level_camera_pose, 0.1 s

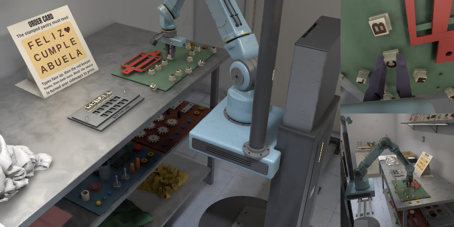R -17 848 1794, -1 100 0, -84 -1 54, 17. Base. Camera 1739, -1 55 84, 100 1 0
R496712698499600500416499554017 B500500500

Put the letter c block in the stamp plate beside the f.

R495707698499600500416499554010
